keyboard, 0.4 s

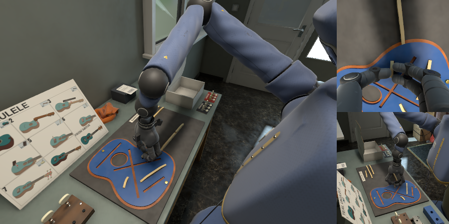R -64 590 450, -3 100 3, 71 4 -70, 1, tips 0 -15 158, 15 8 161, -15 8 161. Base. Camera 625, 3 62 79, 100 -6 0

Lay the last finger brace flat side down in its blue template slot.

> w1 k3 e1 l2 x1 index 0 -1 -1
